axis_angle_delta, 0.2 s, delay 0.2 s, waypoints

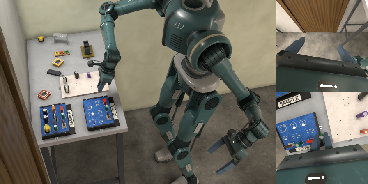R 452 -93 897, 34 -6 -94, -16 -99 0, 16. L 174 559 1016, 75 -3 -66, -24 -94 -23, 110. Base. Camera 760 1230 2300, -25 -64 -73, -93 36 0

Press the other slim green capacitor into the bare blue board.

right position: 1.8 4.7 0.0; rotation: 0.00 0.00 1.00 35.3; gripper: 0.0
base: 0.0 0.0 0.0
